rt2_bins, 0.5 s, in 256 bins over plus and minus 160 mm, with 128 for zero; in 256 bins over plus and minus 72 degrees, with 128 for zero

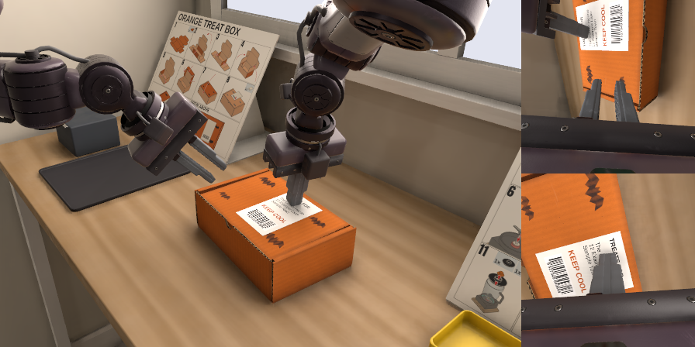R 489 -74 88, 7 25 -97, 96 -26 0, 0. L 389 9 136, 65 -19 -73, -71 20 -68, 16. Base. Camera 38 -542 471, 56 69 -47, 78 -63 0

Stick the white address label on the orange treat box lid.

0 104 131 134 128 128 128 255 132 204 150 129 132 106 217 128 128 128
